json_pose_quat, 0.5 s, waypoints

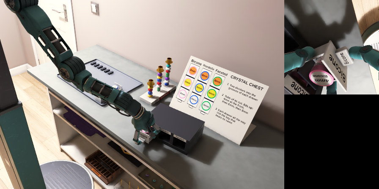R 276 -516 898, 21 6 -98, -60 80 -8, 63, tips 0 -39 152, 34 20 152, -36 21 155. Base. Camera -388 -1073 1728, 62 54 -57, 68 -74 3
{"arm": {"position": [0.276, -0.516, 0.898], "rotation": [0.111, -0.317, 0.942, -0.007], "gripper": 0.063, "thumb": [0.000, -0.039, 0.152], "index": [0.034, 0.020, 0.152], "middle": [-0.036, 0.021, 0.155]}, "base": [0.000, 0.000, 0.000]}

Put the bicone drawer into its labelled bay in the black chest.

{"arm": {"rotation": [0.112, -0.317, 0.942, -0.007], "gripper": 0.094, "thumb": [0.000, -0.056, 0.152], "index": [0.043, 0.025, 0.152], "middle": [-0.047, 0.027, 0.153]}, "base": [0.000, 0.000, 0.001]}
